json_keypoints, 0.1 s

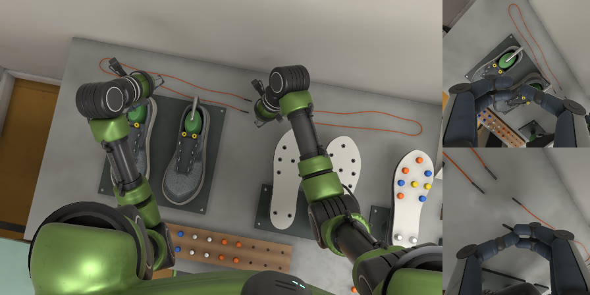R 453 -46 71, 6 -19 -98, 68 -71 18, 0, tips 0 -4 128, 12 5 131, -12 4 130. L 417 299 263, 8 9 -99, 67 -74 -2, 10, tips 0 14 129, 12 -13 131, -12 -13 131. Base. Camera 160 50 1452, 13 3 -99, 12 -99 -1
{"right": {"points": [446.5, -23.8, 188.7, 446.6, -39.2, 69.3, 460.2, -53.4, 72.8], "thumb": [0.0, -4.4, 128.3], "index": [11.5, 4.9, 131.0], "middle": [-11.5, 4.0, 130.2]}, "left": {"points": [407.3, 287.5, 382.4, 426.8, 287.5, 263.0, 406.5, 310.1, 263.6], "thumb": [0.0, 14.3, 129.2], "index": [11.5, -13.2, 130.6], "middle": [-11.5, -13.2, 130.6]}, "base": [0.0, 0.0, 0.000]}

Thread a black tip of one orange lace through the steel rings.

{"right": {"points": [437.4, -27.6, 251.1, 452.5, -30.8, 131.6, 465.1, -45.8, 135.3], "thumb": [0.0, -2.8, 127.8], "index": [11.5, 2.0, 128.8], "middle": [-11.5, 2.5, 128.6]}, "left": {"points": [407.1, 287.2, 382.5, 426.8, 287.1, 263.1, 406.2, 310.1, 263.7], "thumb": [0.0, 14.5, 129.3], "index": [11.5, -13.5, 130.8], "middle": [-11.5, -13.5, 130.8]}}
